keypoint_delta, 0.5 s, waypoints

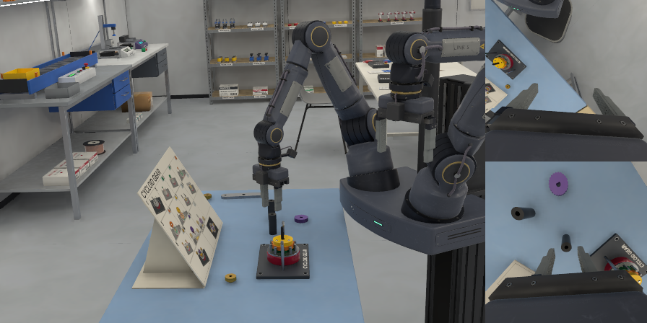R 54 680 1758, 0 100 -1, 66 -1 -75, 44. L 332 393 1299, 0 100 0, 65 0 -76, 110. Base. Camera 775, -1 29 96, 100 5 0

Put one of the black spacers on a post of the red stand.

R501540499499500501499501501 L500500500501500500501500500 B500500500
